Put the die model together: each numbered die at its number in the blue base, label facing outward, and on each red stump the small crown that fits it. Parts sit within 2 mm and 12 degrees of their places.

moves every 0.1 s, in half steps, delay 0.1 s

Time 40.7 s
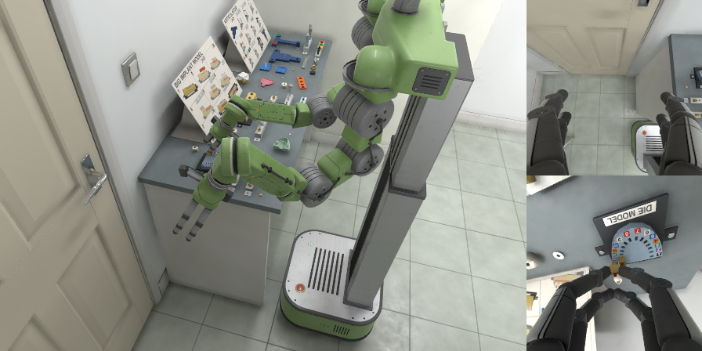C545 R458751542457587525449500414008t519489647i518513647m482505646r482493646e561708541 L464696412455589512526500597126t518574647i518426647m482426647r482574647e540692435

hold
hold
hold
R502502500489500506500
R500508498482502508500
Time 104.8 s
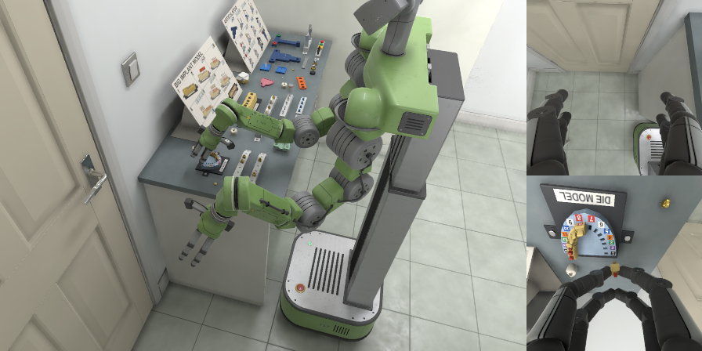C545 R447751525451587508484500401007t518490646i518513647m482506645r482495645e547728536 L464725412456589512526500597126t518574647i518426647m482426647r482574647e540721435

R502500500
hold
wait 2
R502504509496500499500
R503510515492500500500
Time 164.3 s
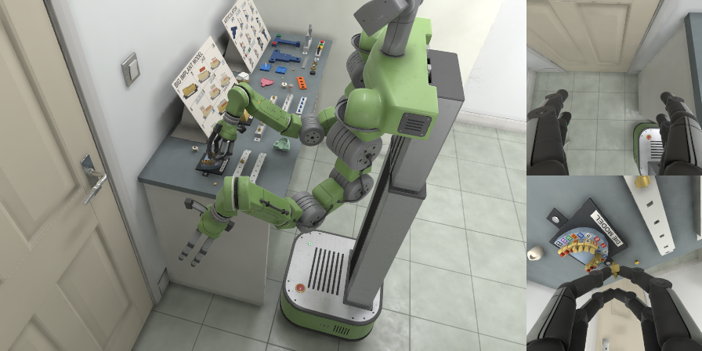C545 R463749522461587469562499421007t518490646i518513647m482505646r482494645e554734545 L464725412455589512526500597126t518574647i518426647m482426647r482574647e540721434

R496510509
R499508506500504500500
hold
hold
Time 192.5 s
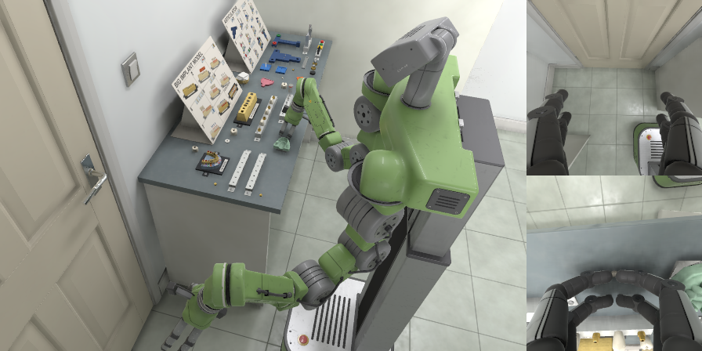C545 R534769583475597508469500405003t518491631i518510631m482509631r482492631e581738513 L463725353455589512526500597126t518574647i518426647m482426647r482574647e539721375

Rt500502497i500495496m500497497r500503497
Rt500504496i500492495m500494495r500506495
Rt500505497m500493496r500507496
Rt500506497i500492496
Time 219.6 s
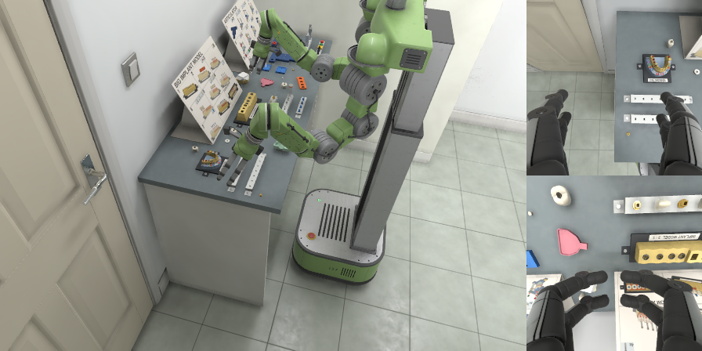C545 R501737663480598505474499403015t518485631i518516630m482515631r482485631e575718641 L483725491455589512526500597126t518574647i518426647m482426647r482574647e560721515

B503466500
B503473500
B502480500
B502487500
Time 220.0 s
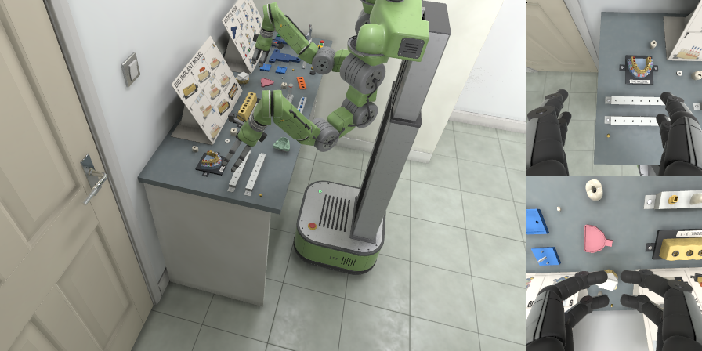C545 R503737675480598505474499403015t518485631i518516630m482515631r482485631e577718651 L485725503455589512526500597126t518574647i518426647m482426647r482574647e561721525

hold
hold
hold
hold
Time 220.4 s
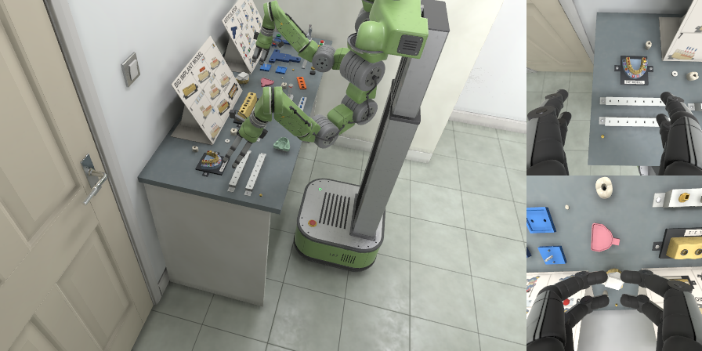C545 R503737678480598505474500403015t518485631i518516630m482515631r482485631e577718654 L486725506455589512526500597126t518574647i518426647m482426647r482574647e562721528

hold
hold
hold
R502508500e498510500 L502508500e498510500
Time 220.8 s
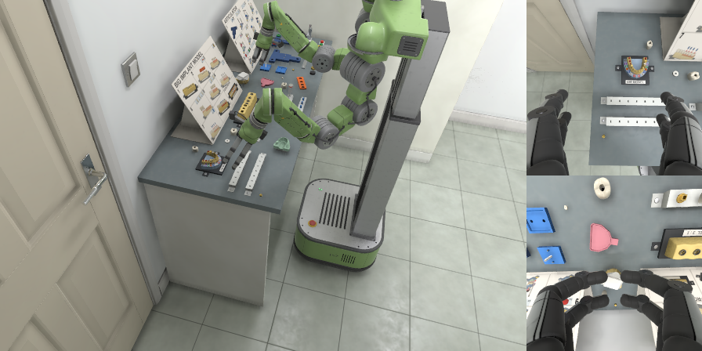C545 R503737677480598505474500403015t518485631i518516630m482515631r482485631e577718654 L486725505455589512526500597126t518574647i518426647m482426647r482574647e562721528

R502526498e498526500 L502526498e498528500
R502542498e500544500 L502542500e500544500
R502550500e498550500 L502548500e500550500
R502548502e498550502 L502548500e498550500
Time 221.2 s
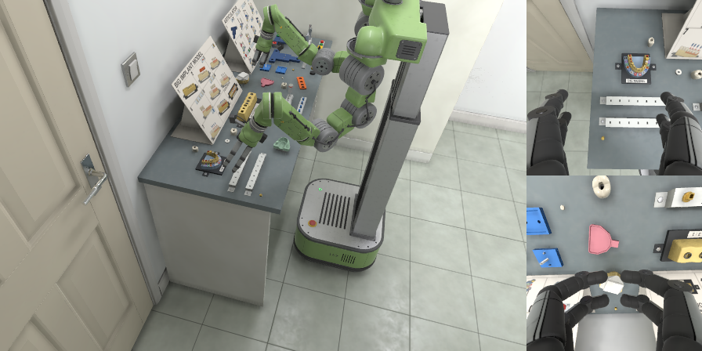C545 R503742677480598505474500404015t518485631i518516630m482515631r482485631e577723654 L486730505456589512526500597126t518574647i518426647m482426647r482574647e562726528

R502540502e498542502 L502538500e498542500
R502522500e498526502 L502522500e498526500
hold
hold
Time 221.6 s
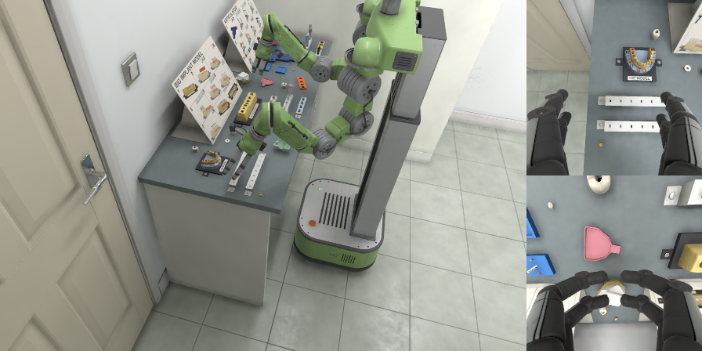C545 R503750678480598505474500403015t518485631i518516630m482515631r482485631e577731654 L485738506455589512526500597126t518574647i518426647m482426647r482574647e562735528

hold
hold
hold
R491500504500500502500
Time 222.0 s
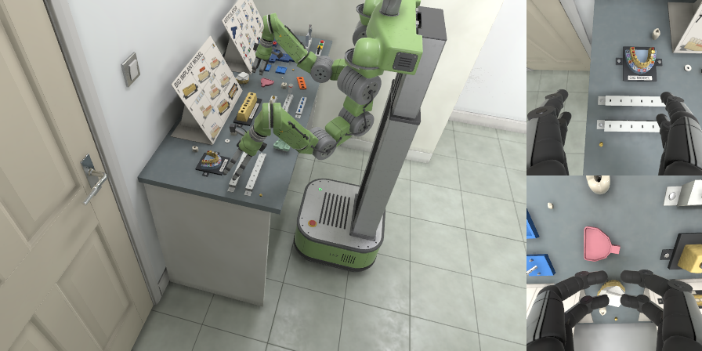C545 R503750677480598505474500403015t518485631i518516630m482515631r482485631e577731654 L486738505455589512526500597126t518574647i518426647m482426647r482574647e562735528

R478502507501500504500e481504504
R461502512503500507500e476498507
R448504515502498509500e472494508
R432502520504498511500e464492513
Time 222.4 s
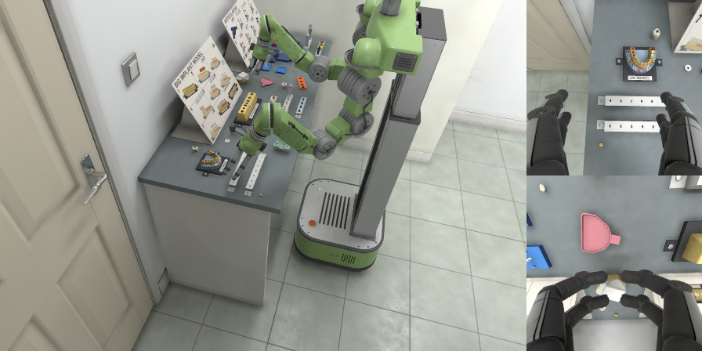C545 R497751679477597506474500403015t518485631i518516630m482515631r482485631e574731655 L486738506455589512526500597126t518574647i518426647m482426647r482574647e562735528

R422504522503498515500
R409504525504498517500
R400506527504498517500
R397506529504498517500
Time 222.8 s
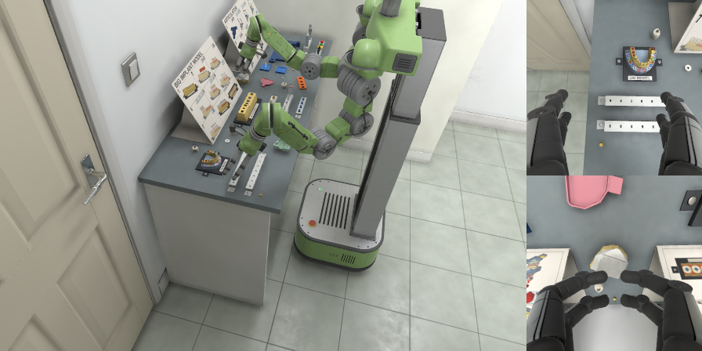C545 R479752684469595508476500403015t518485631i518516630m482515631r482485631e565730658 L486738506455589512526500597126t518574647i518426647m482426647r482574647e562735528

R399506529504498519500
R406506527504498519500
R415506524504500517500
R426510521505500515500
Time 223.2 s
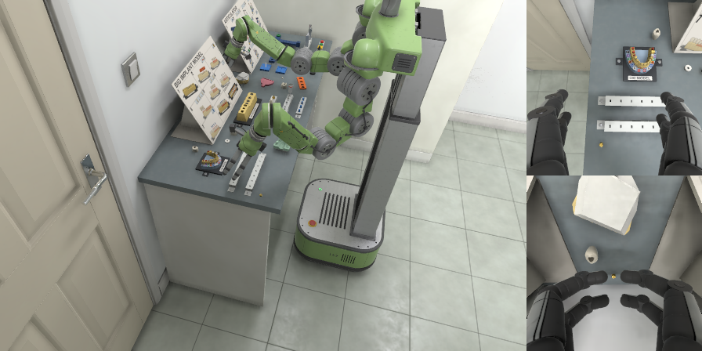C545 R458754689459591509477499403015t518485631i518516630m482515631r482485631e554726661 L485738506455589512526500597126t518574647i518426647m482426647r482574647e562735528

R439516517503498513500
R456524513502498511500
R473530511502500509500
R489528506
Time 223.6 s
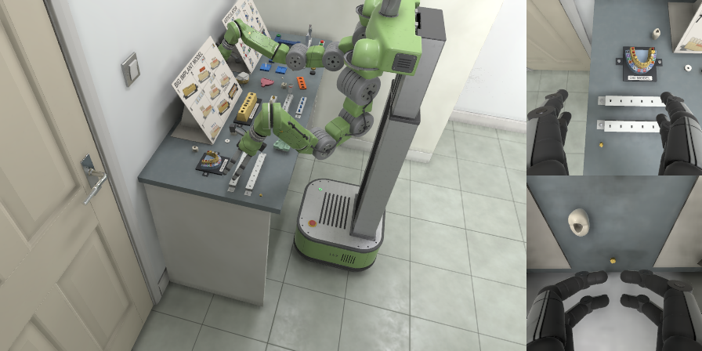C545 R446758692453587510478499403015t518485631i518516630m482515631r482485631e548721663 L485738505455589512526500597126t518574647i518426647m482426647r482574647e562735528

R497520503
R502510502
R502506500
R502500500
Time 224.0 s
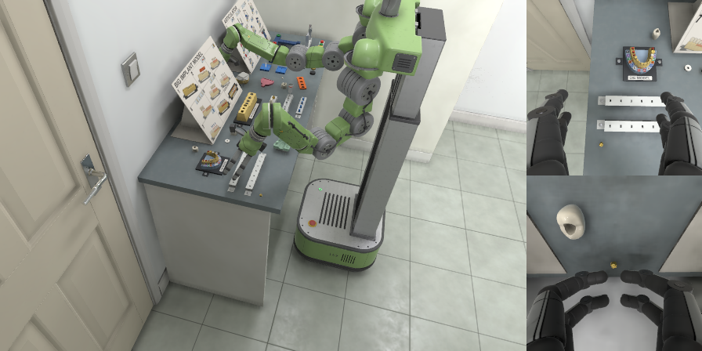C545 R445762693451587511477500403015t518485631i518516630m482515631r482485631e548723663 L486738505455589512526500597126t518574647i518426647m482426647r482574647e562735528

hold
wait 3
R498504502500496500500
R494508501500492500500
R491514502500490500500
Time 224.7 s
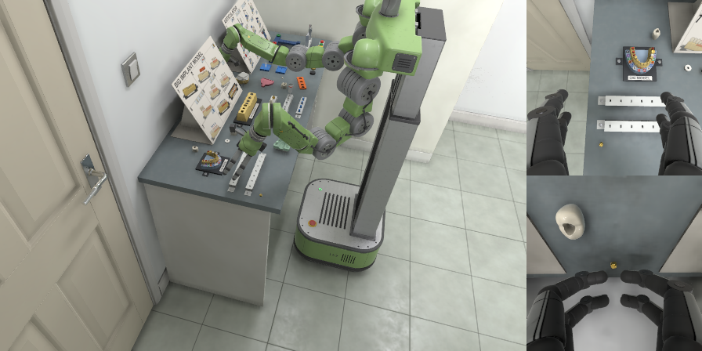C545 R445762693451587511478500402015t518485631i518516630m482515631r482485631e548723663 L486738505455589512526500597126t518574647i518426647m482426647r482574647e562735528

R493518503500490500500
R496516501
R498516500500496500500
R500512500
